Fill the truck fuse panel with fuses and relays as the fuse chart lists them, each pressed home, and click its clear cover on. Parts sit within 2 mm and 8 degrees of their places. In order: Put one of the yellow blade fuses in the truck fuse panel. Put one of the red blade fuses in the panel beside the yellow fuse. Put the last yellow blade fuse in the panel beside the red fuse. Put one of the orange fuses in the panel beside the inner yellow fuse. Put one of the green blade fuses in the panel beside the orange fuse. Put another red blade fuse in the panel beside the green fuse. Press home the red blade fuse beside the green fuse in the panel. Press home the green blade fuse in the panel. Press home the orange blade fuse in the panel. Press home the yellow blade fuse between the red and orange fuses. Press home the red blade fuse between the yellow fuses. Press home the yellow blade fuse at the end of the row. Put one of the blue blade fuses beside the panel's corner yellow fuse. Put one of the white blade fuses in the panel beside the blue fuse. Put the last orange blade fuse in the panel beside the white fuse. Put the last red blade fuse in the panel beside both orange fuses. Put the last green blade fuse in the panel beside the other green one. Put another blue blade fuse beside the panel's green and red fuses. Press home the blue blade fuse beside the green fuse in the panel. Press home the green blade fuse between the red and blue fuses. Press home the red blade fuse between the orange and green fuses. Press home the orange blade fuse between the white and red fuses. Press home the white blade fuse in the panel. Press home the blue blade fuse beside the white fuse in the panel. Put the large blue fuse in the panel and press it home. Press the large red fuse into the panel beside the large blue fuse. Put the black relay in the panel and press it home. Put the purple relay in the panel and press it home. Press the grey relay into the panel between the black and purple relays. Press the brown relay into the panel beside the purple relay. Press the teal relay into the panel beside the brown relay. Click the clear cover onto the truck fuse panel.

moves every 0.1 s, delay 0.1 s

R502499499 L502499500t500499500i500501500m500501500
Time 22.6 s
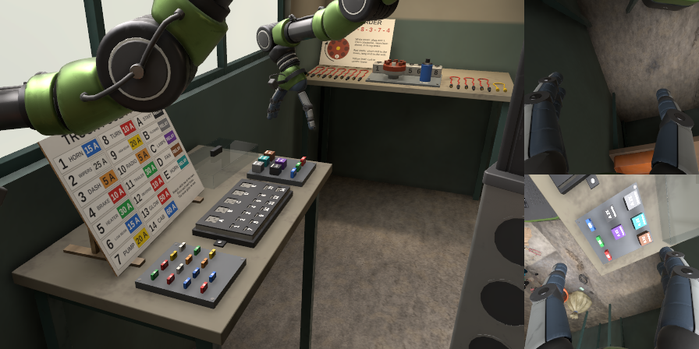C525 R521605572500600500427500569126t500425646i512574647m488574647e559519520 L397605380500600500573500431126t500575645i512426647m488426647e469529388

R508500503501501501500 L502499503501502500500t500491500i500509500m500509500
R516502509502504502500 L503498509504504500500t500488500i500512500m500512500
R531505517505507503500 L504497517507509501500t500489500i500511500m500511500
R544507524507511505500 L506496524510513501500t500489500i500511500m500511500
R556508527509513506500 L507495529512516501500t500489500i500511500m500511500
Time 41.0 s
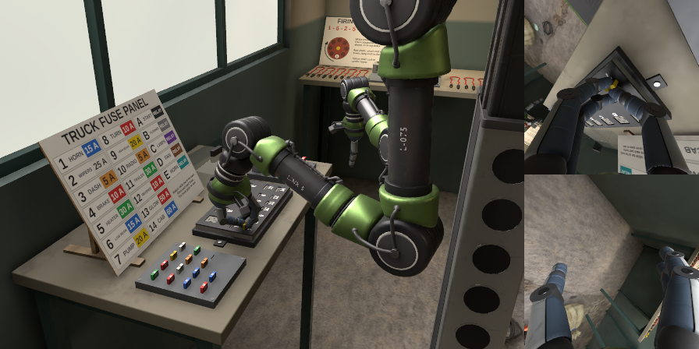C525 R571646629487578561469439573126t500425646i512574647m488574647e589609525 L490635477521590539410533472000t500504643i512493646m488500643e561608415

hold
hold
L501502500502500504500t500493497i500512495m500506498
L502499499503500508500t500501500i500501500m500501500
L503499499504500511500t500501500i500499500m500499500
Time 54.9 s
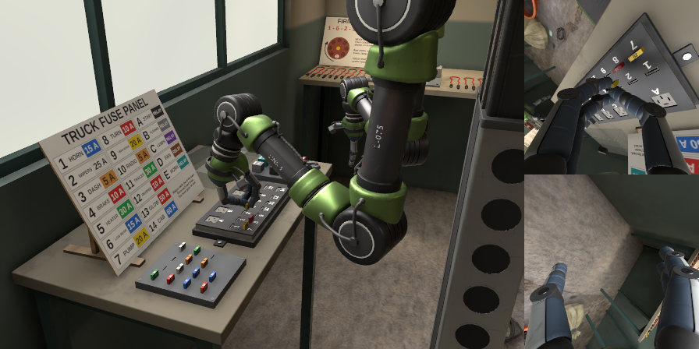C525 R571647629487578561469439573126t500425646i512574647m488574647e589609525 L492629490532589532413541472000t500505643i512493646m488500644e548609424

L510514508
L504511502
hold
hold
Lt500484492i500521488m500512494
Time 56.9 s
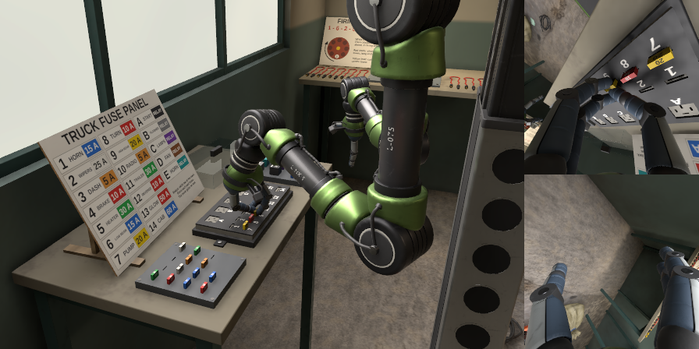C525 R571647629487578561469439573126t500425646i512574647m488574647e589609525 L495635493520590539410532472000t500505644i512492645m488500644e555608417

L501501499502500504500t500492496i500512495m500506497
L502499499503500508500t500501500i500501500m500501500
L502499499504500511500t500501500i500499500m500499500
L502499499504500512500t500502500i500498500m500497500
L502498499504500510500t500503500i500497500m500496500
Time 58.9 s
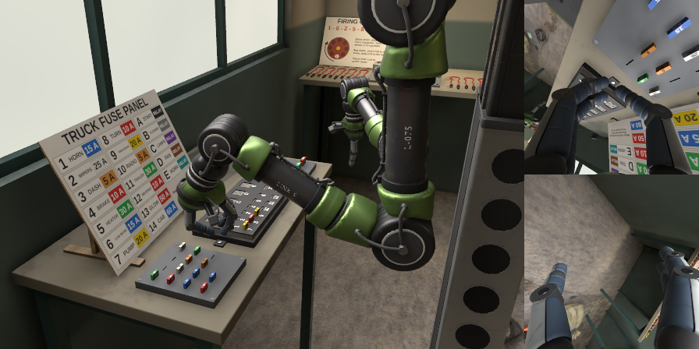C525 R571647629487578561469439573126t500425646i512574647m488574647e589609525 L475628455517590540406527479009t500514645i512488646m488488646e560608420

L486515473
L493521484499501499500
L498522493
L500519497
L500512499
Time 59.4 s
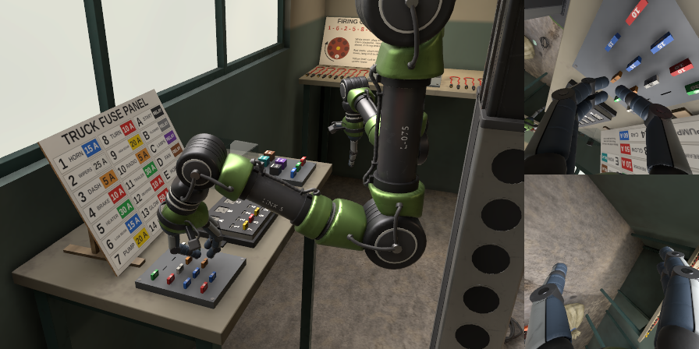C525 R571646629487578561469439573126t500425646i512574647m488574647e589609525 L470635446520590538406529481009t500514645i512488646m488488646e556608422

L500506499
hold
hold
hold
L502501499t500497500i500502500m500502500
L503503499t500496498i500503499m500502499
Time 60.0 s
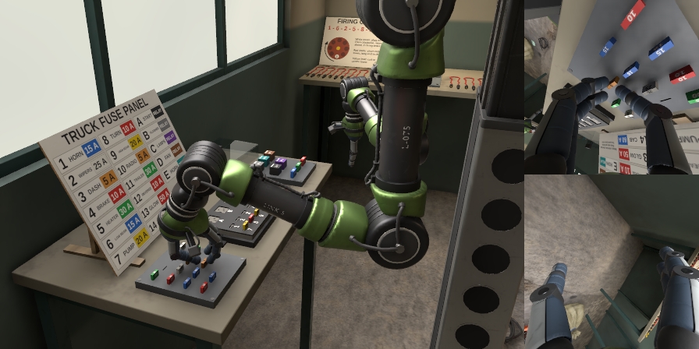C525 R571647629487578561469439573126t500425646i512574647m488574647e589609525 L470637446520590538406529480009t500514645i512488646m488488646e557608422

Lt500498500i500503500m500502500
Lt500496501i500504501m500504501
Lt500498501m500503501
Lt500496500i500505500m500504500
Lt500496498i500504498m500503498
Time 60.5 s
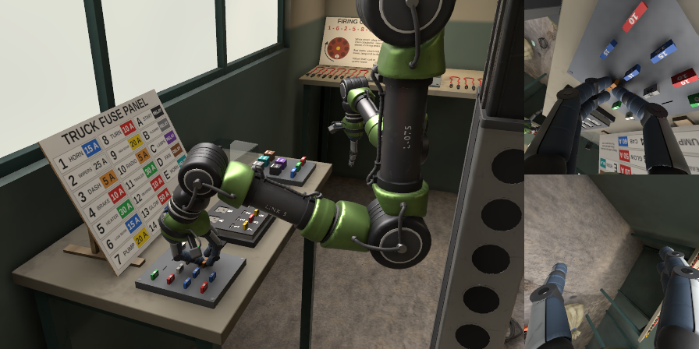C525 R571647629487578561469439573126t500425646i512574647m488574647e589609525 L471638446520590538406529480000t500509646i512492647m488492647e558608422

Lt500487494i500511495m500509496
Lt500480488i500517491m500514492
Lt500480488i500519490m500514493
Li500520490m500512494
Lt500483490i500520489
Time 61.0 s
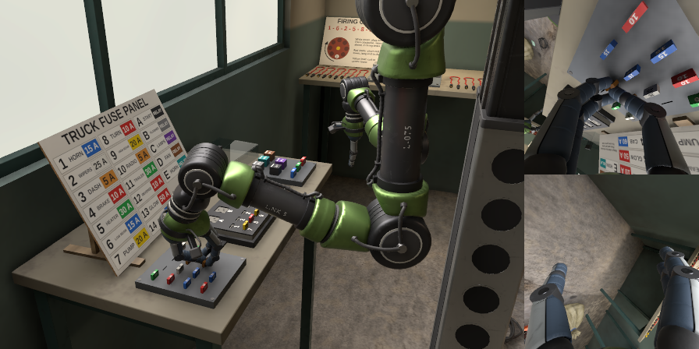C525 R571647629487578561469439573126t500425646i512574647m488574647e589609525 L471638446520590538406529480000t500505643i512493647m488499643e558608422

hold
hold
L501497500
L501494500
L501489500
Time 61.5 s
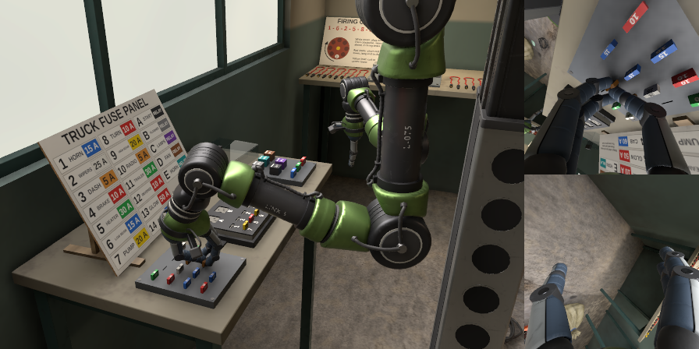C525 R571647629487578561469439573126t500425646i512574647m488574647e589609525 L471638446520590538406529480000t500505643i512493646m488500643e558608422

L501484500
L502479502
L505476507
L510480518499499498500
L516487530499499496500
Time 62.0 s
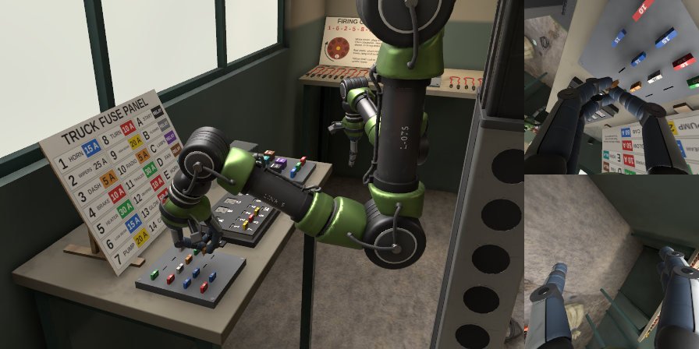C525 R570647629487578561469439573126t500425646i512574647m488574647e589609525 L472630447520590538406529480000t500505643i512493646m488500643e556608422

L522494543498499494500
L527498552499499494500
L530499557498498493500
L531500559498498493500
L531500560498498493500t500483491i500521489
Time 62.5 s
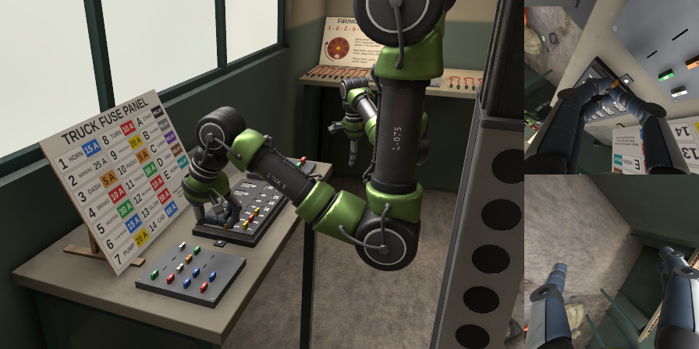C525 R571647629487578561469439573126t500425646i512574647m488574647e589609525 L481628467527590535410536477000t500505643i512493646m488500643e555609421

L531500560499498493500
L530499559499498493500
L529500556499498493500
L525503548499498494500
L520508538499499495500
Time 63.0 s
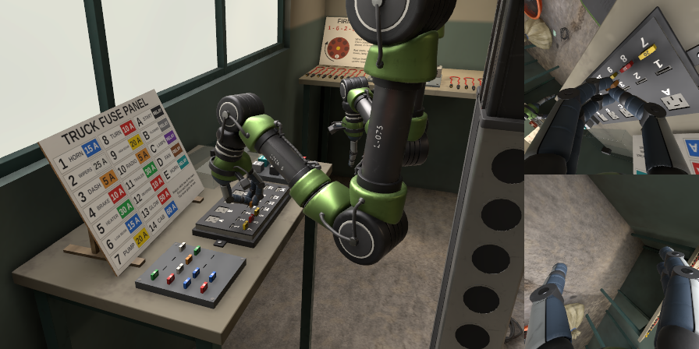C525 R571647629487578561469439573126t500425646i512574647m488574647e589609525 L494628493534588534414544473000t500505643i512493646m488500643e548609424

L513512524
L507514512
L503511504501500499500
L502506500
hold
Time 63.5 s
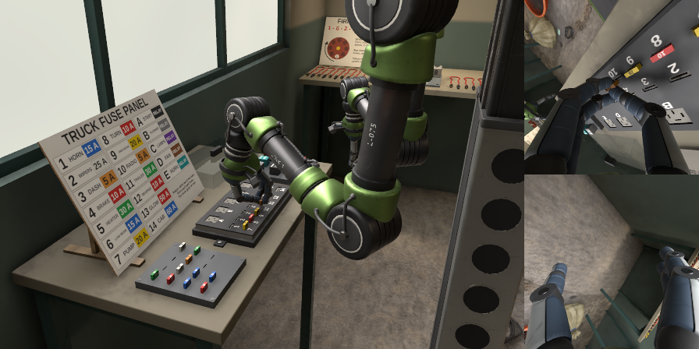C525 R571647629487578561469439573126t500425646i512574647m488574647e589609525 L498633501537587533416547473000t500505643i512493646m488500643e545608427

hold
hold
L500500499499498500500t500484492i500522488
L500501498498497499500
L500503498
L501505498500498500500
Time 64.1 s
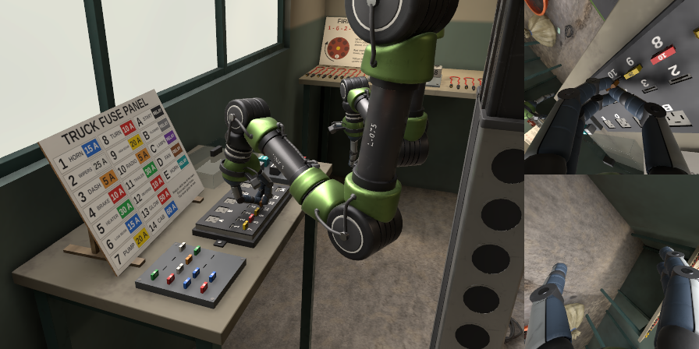C525 R571647629487578561469439573126t500425646i512574647m488574647e589609525 L498633501537587533417547471000t500505644i512493646m488500643e546609427

L501505499502499505500
L501505499504500509500
L501505499505500513500
L500506499505500514500
L500506499504500511500
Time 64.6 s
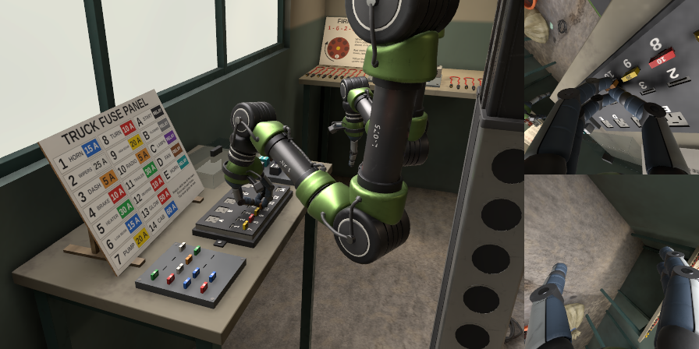C525 R571647629487578561469439573126t500425646i512574647m488574647e589609525 L498635501530588536414541471000t500505643i512493646m488500643e549609424

hold
hold
hold
hold
L500502499502500504500t500492496i500512494m500505497
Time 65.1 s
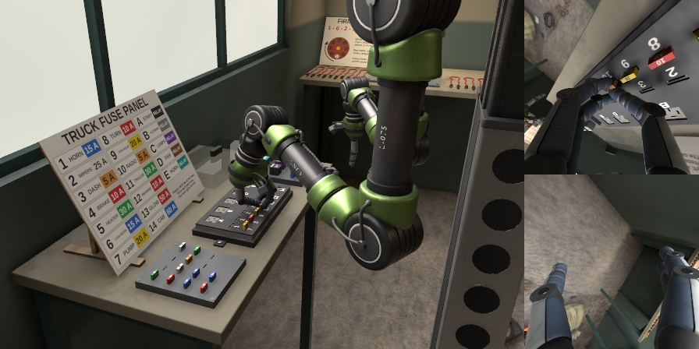C525 R571647629487578561469439573126t500425646i512574647m488574647e589609525 L498635501522589539410534472000t500504643i512492646m488500643e552609420

L501499499503500508500t500501500i500501500m500501500
L502498499504500511500t500502500i500499500m500499500
L502498499504500512500t500502500i500498500m500498500
L502498498504500510500t500503500i500497500m500496500
L502497499503500507500t500506500i500494500m500492501
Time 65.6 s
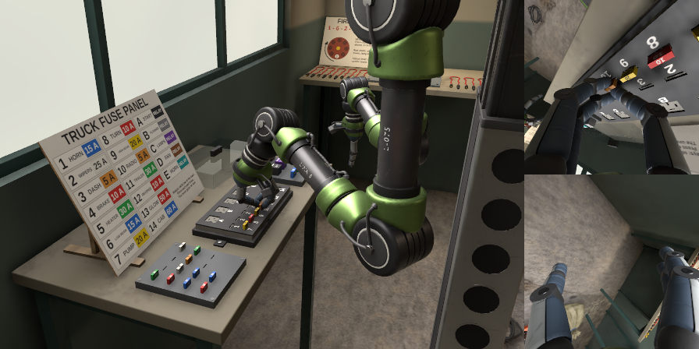C525 R571647629487578561469439573126t500425646i512574647m488574647e589609526 L498635501511590543407525473000t500507644i512490646m488498644e555608415

L502493499502500504500t500506501i500494500m500491502
L500487498t500503501i500499500m500494502
L496482493t500501501i500502500
L489481485m500498501
L480485473499501499500
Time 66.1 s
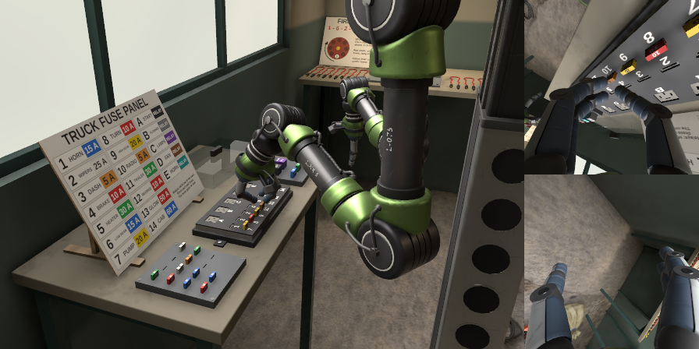C525 R571647629487578561469439573126t500425646i512574647m488574647e589609526 L498631500507589545406521474008t500513645i512487646m488489646e556608413

L472491463498502497500
L466496455498503496500
L462499451498503496500
L461500449498503497500
L461500448497503497500
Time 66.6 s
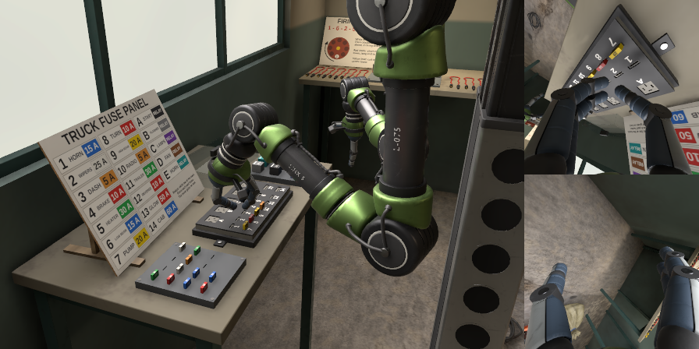C525 R571647629487578561469439573126t500425646i512574647m488574647e589609525 L485628483513589543406525476008t500513645i512488646m488488646e558608416

L461499449497503497500
L462500450497503497500
L466502455497503498500
L472506462498502498500
L481514475
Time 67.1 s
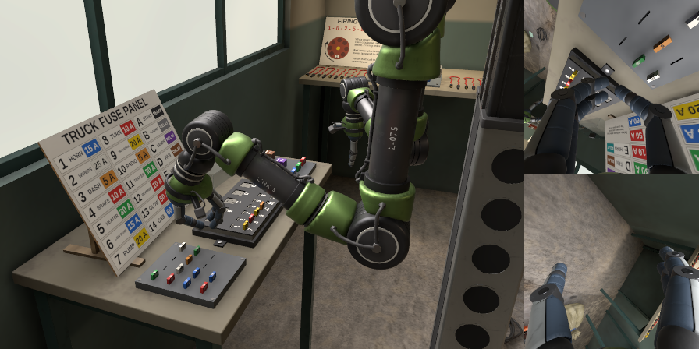C525 R570647629487578561469439573126t500425646i512574647m488574647e589609525 L469628462519590539406528480008t500513645i512488646m488488646e551609422

L490521485
L496523493499500500500
L500520497
L501513499
hold
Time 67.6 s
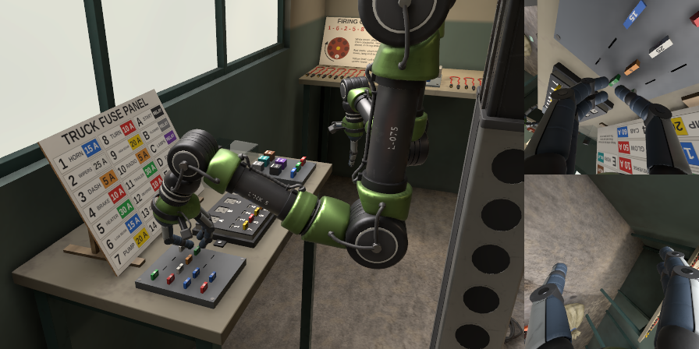C525 R571646629487578561469439573126t500425646i512574647m488574647e589609525 L465636457520590538407529480008t500513645i512488646m488488646e550609423

hold
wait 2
L501501500
L501502500t500495498i500503499m500504499
L501503500t500496500i500504500m500504500
L501501499i500503501
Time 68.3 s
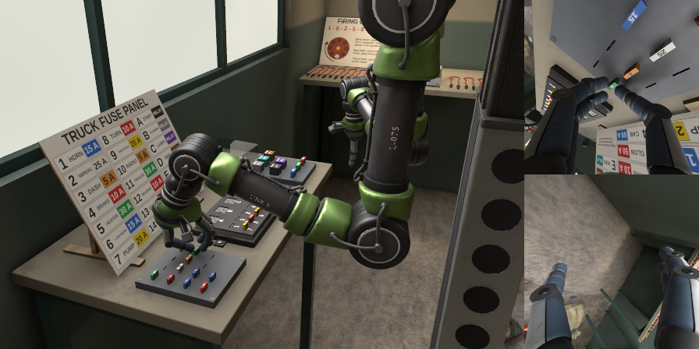C525 R571647629487578561469439573126t500425646i512574647m488574647e589609525 L465638457520590538406529480007t500512645i512488646m488489646e551609422

Lt500498501i500503501m500503501
Lt500497501i500504501m500504501
Lt500496500i500505500m500504500
Lt500492496i500507497m500506497
Lt500485491i500513493m500511494
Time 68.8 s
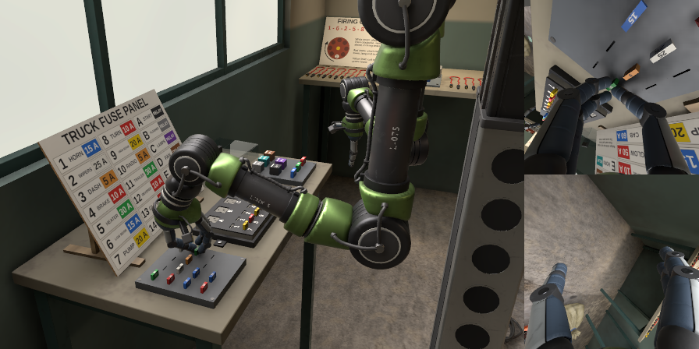C525 R571647629487578561469439573126t500425646i512574647m488574647e589609525 L465638457520590538406529480000t500508646i512492648m488494647e551609422

Lt500480487i500519489m500514491
Lt500482489
Lt500482490i500520490m500513494
Lm500512494
hold
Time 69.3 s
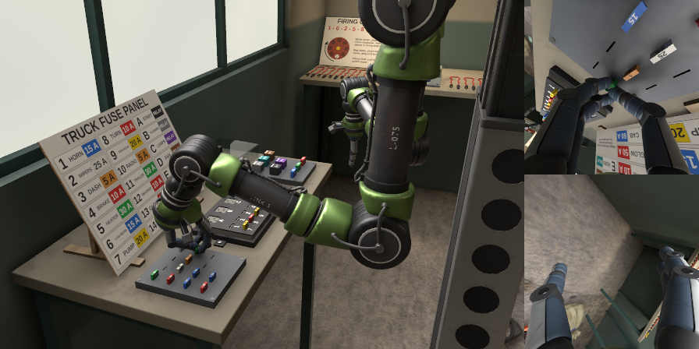C525 R571647629487578561469439573126t500425646i512574647m488574647e589609525 L465638457520590538406529480000t500504643i512492646m488499644e551609422

hold
L501497500
L501494500
L501489500
L501484500t500483491i500521490
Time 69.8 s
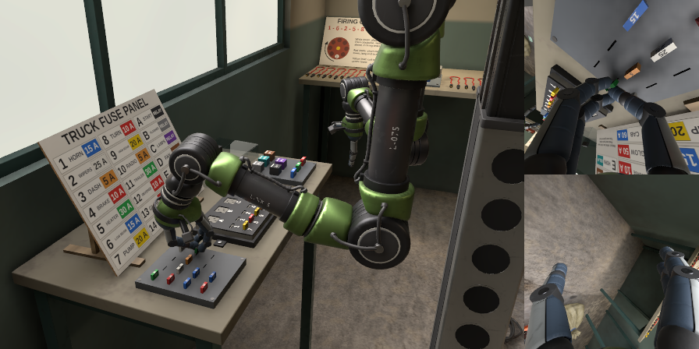C525 R570647629487578561469439573126t500425646i512574647m488574647e589609525 L465637457520590538406529480000t500504643i512492647m488500644e551609422

L503478502500501500500
L506475506
L513480517499500498500
L521488528499499496500
L529494541498498495500
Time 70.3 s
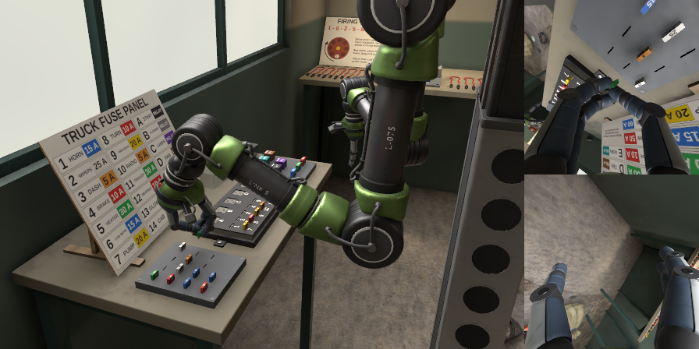C525 R571646629487578561469439573126t500425646i512574647m488574647e589609525 L468629461521590537407530480000t500504643i512493647m488500644e549609423

L535497549498498494500
L539499554498498494500
L540500555498498494500i500521489
L540500555498498494500
L540500555498498494500
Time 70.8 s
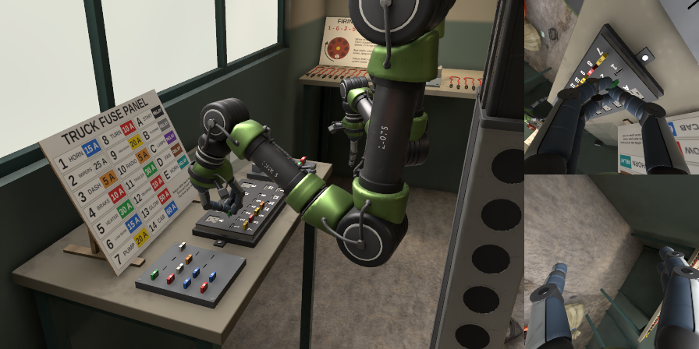C525 R571647629487578561469439573126t500425646i512574647m488574647e589609525 L483628482527590535410536476000t500504643i512493647m488500644e548609423

L539499554499498493500
L537500552499498493500
L532503545499499494500
L526507535499499496500
L517512522
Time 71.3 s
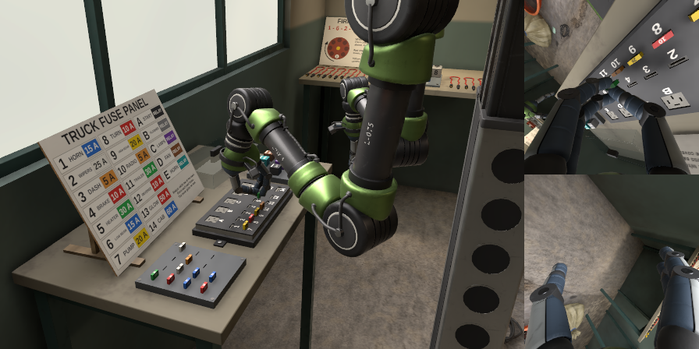C525 R571647629487578561469439573126t500425646i512574647m488574647e589609525 L498629504534588533414543473000t500504643i512493647m488500644e544608429

L509514511
L503511503500500499500t500483491i500522488
L501506500
hold
hold
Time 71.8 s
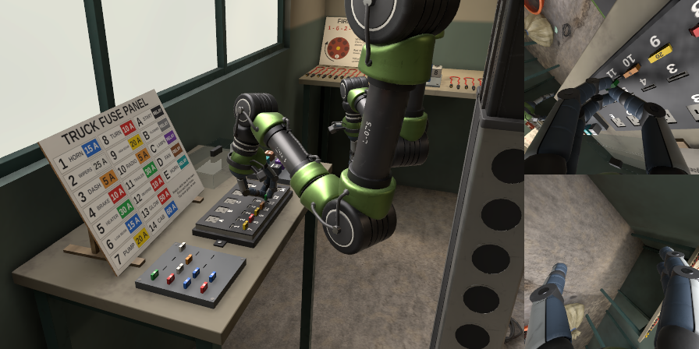C525 R571647629487578561469439573126t500425646i512574647m488574647e589609525 L501633509535588532415544472000t500504643i512493647m488500644e544608431

hold
L501500499501498499500
L501502499501497499500
L501503499
L501505499
L501505499502500504500
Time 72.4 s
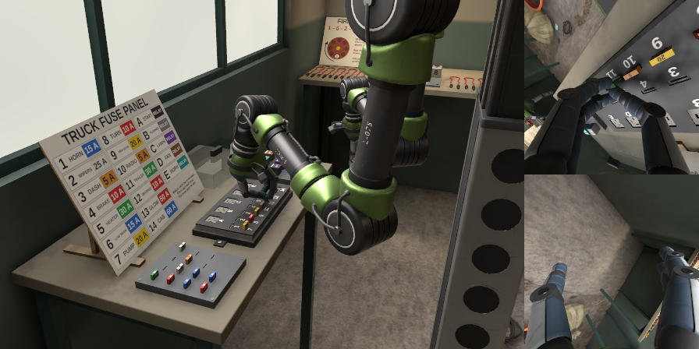C525 R571647629487578561469439573126t500425646i512574647m488574647e589609525 L502634509535587534416545470000t500504643i512493647m488500644e544608430

L501505499504500509500
L501505499505500513500
L500506498505500514500t500484492i500523487
L499506499504500511500
hold
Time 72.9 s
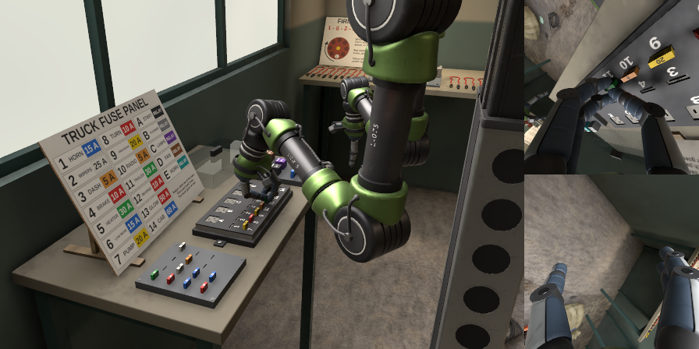C525 R571646629487578561469439573126t500425646i512574647m488574647e589609525 L502635509523589539411535472000t500504643i512492646m488500644e548609425

L499504500
hold
hold
L501502499502500505500t500492496i500512495m500506497
L502499499503500508500t500499500i500501500m500501500
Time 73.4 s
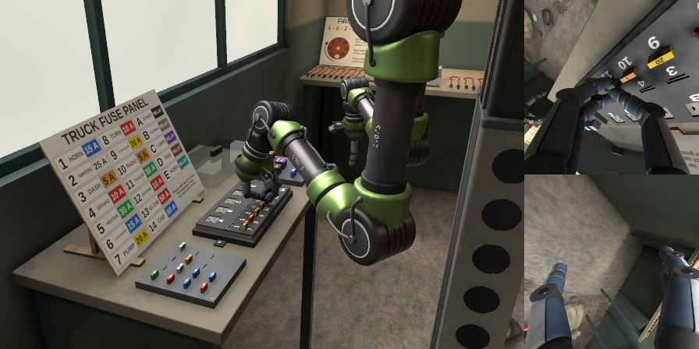C525 R571647629487578561469439573126t500425646i512574647m488574647e589609525 L501635509520589540409532473000t500504643i512492646m488500644e550609423

L502499498504500511500t500501500i500499500m500499500
L502499499505500511500t500502500i500498500m500498500
L502499499504500510500t500503499i500497499m500497499
L502497499503500507500t500507500i500494500m500492500
L501492499t500507501i500493501m500490502
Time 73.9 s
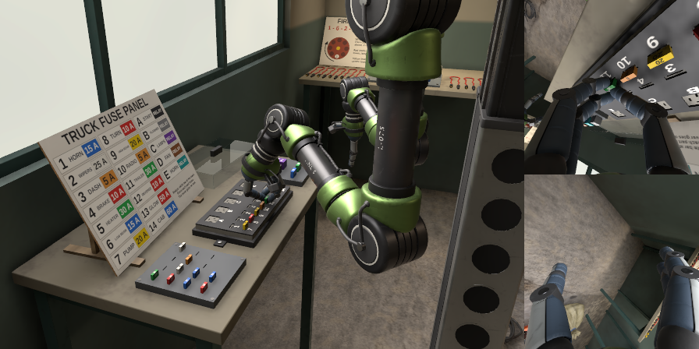C525 R571647629487578561469439573126t500425646i512574647m488574647e589609526 L502635509508589544406521474000t500508644i512488646m488496644e553609417

L501487498501500502500t500504502i500499501m500494502
L498483491i500503500
L495481483m500499501
L489485469500501499500i500502500
L485491456499501498500t500501500
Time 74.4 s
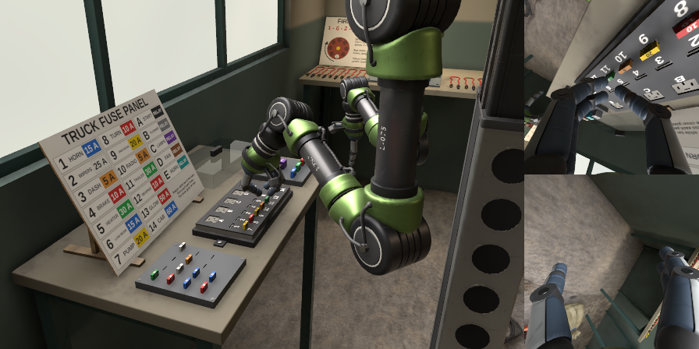C525 R571647630487578561469439573126t500425646i512574647m488574647e589609526 L501629505505589546405519475008t500513646i512487646m488488646e554608415

L481496447498502497500m500499500
L480499441
L479500440498502498500
L479500439498502498500
L479500439498502498500
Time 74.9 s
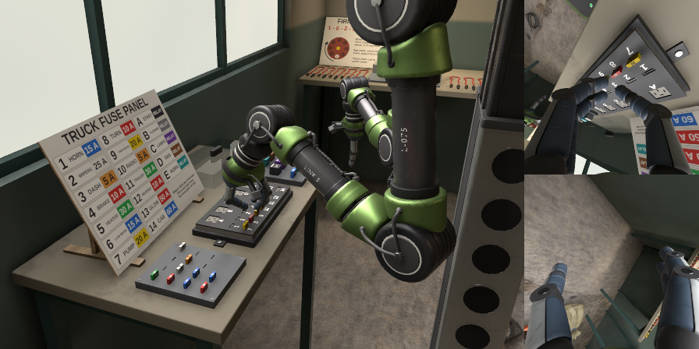C525 R571646629487578561469439573126t500425646i512574647m488574647e589609525 L492628482510589544405522477009t500514646i512487647m488487646e563607410

L478500439498501498500
L478500439498501498500
L478500439498501498500
L478500438498502498500
L478500438498502497500
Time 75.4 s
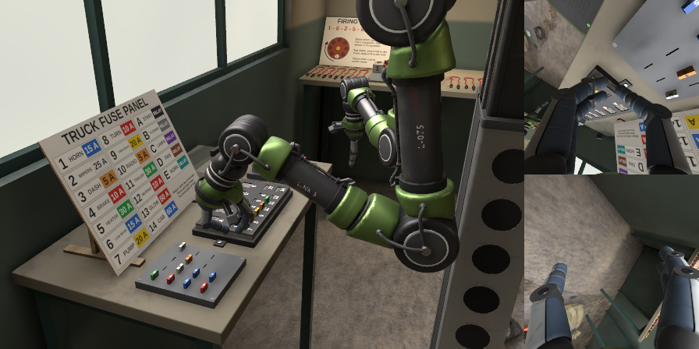C525 R571647629487578561469439573126t500425646i512574647m488574647e589609526 L483628457514590542406525478009t500514646i512487647m488487646e569607417

L478500439498502497500
L479500441498502497500
L482502448498502498500
L485506457498501498500
L491514471498501499500
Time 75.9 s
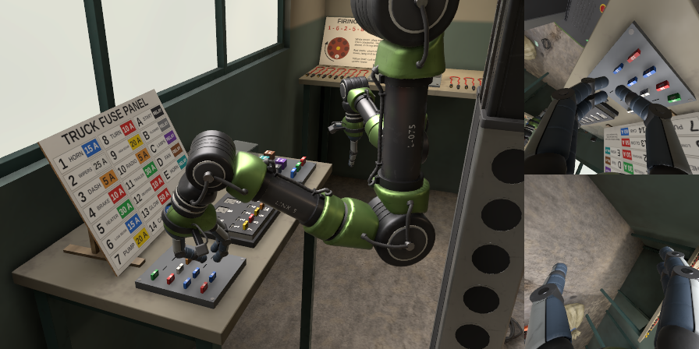C525 R570647629487578561469439573126t500425646i512574647m488574647e589609526 L474628432519590540406529480009t500514646i512487647m488487646e559608424

L495521483
L498523492
L500520497
L501513499
hold
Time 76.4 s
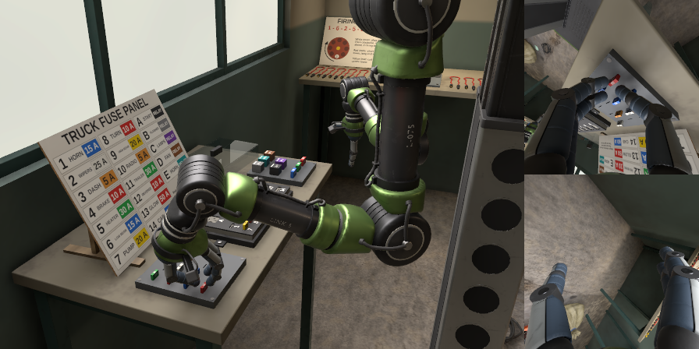C525 R571647629487578561469439573126t500425646i512574647m488574647e589609526 L472636426520590538406529481009t500514646i512487647m488487646e557608424

hold
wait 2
L501501499t500498500i500501500m500501500
L502502499t500494497i500505498m500504498
L502502499t500495500i500505500m500505500
hold
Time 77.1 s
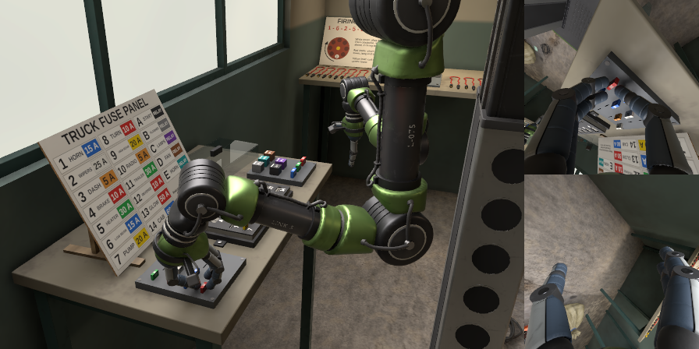C525 R571647629487578561469439573126t500425646i512574647m488574647e589609525 L472638426520590538406529481006t500512645i512489646m488488646e558608424

Lt500498501i500503501m500503501
Lt500501500i500505500m500504500
Lt500495498i500504498m500503499
Lt500486493i500510494m500509495
Lt500478488i500516491m500514492
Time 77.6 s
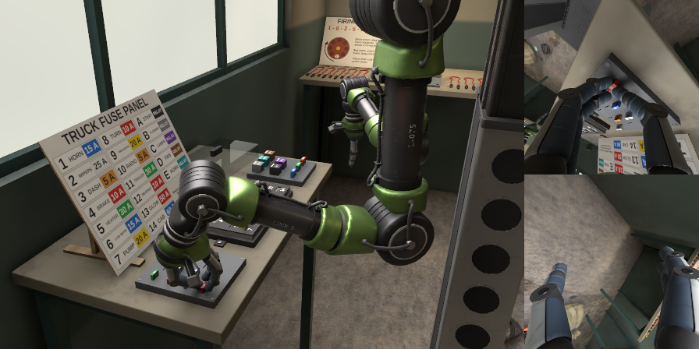C525 R571647629487578561469439573126t500425646i512574647m488574647e589609525 L473638426520590538406529481000t500509645i512493647m488494646e558608425

Lt500480488i500518490m500513492
Lt500482490i500519490m500512494
Lt500483491i500520490m500511495
hold
hold
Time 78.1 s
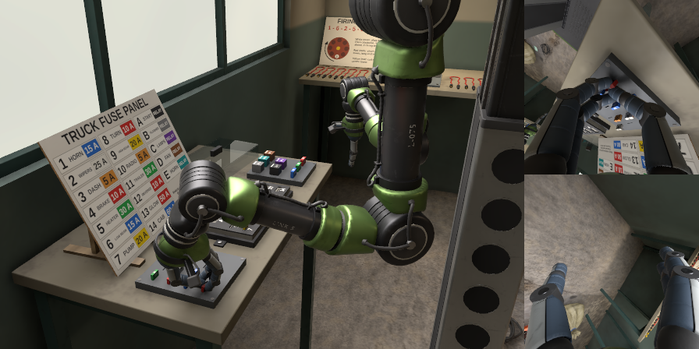C525 R571646629487578561469439573126t500425646i512574647m488574647e589609525 L473638426520590538406529481000t500504643i512492646m488499643e558608425

L501497499
L501494499
L501489499
L501485500
L502479503
L504476509
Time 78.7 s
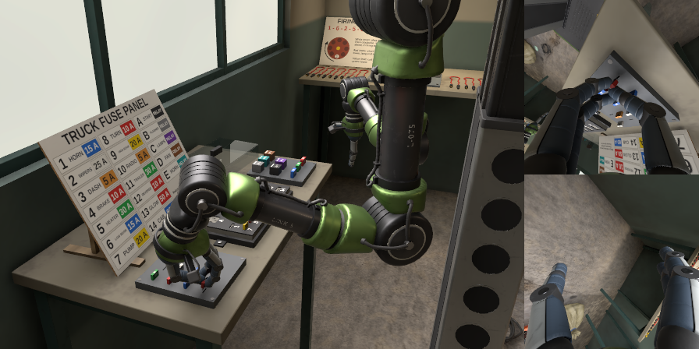C525 R571647629487578561469439573126t500425646i512574647m488574647e589609525 L473635426520590538406529480000t500504643i512492646m488499644e558608424

L507480519500500499500
L511487531500499498500
L517494544499499496500
L520498555499499496500
L522499560499499496500
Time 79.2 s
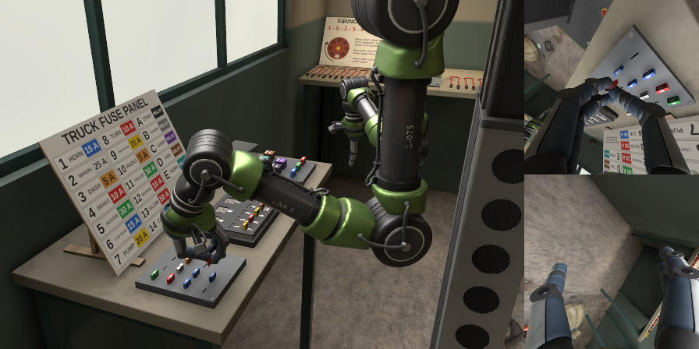C525 R570646629487578561469439573126t500425646i512574647m488574647e589609525 L476628436522590537407531480000t500504643i512492646m488499644e558608423

L523499562500499496500
L524500563500498496500
L524500563500498496500t500484491i500521489
L523500564500498496500
L523499564500499496500
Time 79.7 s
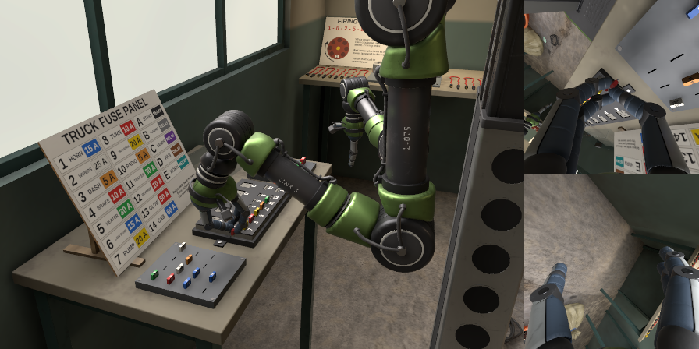C525 R571647629487578561469439573126t500425646i512574647m488574647e589609525 L485628462526590536409536477000t500504643i512492646m488499644e560608419

L523499564500499495500
L523499564500499495500
L523499563500499495500
L523500563500498496500
L523500562500498496500
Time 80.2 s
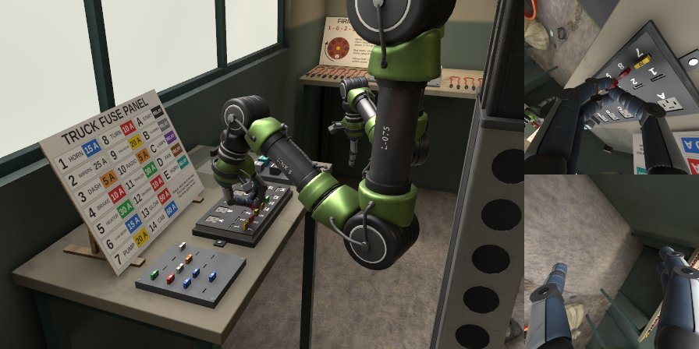C525 R571647629487578561469439573126t500425646i512574647m488574647e589609525 L495628490531588535412541475000t500504643i512492646m488499644e551609422

L522500559500499496500
L519503550500499496500
L515507539
L509512524
L505514512
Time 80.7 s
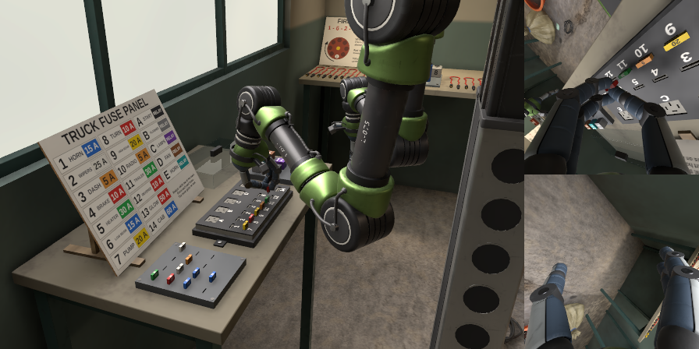C525 R571647630487578561469439573126t500425646i512574647m488574647e589609525 L503629513535587535415545473000t500504643i512492646m488499644e543608433

L502511504
hold
hold
hold
Lt500485492i500522488
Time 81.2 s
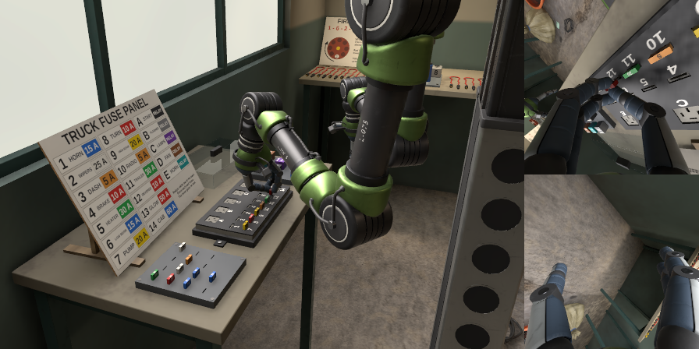C525 R571647629487578561469439573126t500425646i512574647m488574647e589609525 L504633517535587536415546473000t500504643i512492646m488499644e543608434

hold
L501500498499499499500
L501501498498498499500
L501502499498497499500
L501504499
L501505499500499502500
L501505498502500507500
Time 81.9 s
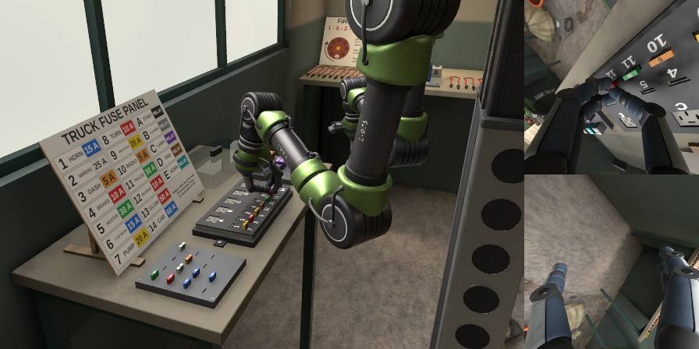C525 R571647630487578561469439573126t500425646i512574647m488574647e589609525 L505634517535587535416546470000t500504643i512493646m488499644e543608434

L501505498504500511500
L501506499506500514500
L500506499505500513500
hold
hold
